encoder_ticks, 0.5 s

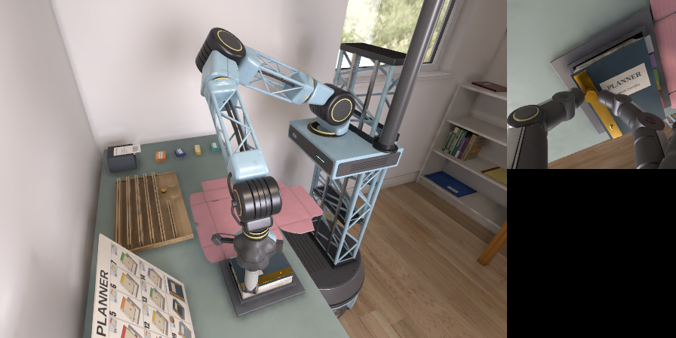R joints -1 64 65 100 -64 66 -152, 549 453 85, -3 -5 -100, -48 -87 6, 17, tips 0 -22 176, 30 124 157, 0 19 178, -30 125 157. Torso joints 506. Base. Camera 728 865 717, -31 -78 -55, -94 35 3
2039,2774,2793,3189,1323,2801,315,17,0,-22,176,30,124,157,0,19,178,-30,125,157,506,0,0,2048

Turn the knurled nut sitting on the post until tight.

2024,2728,2737,3191,1394,2737,720,0,0,-14,173,30,113,166,0,5,173,-30,114,165,505,0,0,2048
